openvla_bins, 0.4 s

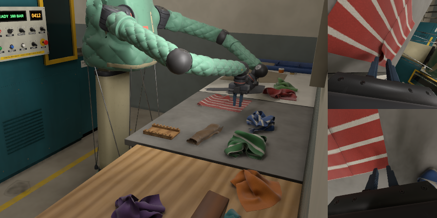R 427 -27 1816, -2 95 32, 86 18 -47, 23. L 467 -115 2049, -74 63 24, -67 -71 -21, 21. Base. Camera 1393, 2 -95 -32

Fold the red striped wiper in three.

128 128 128 128 128 128 54 114 137 133 129 122 134 49 128 128 128
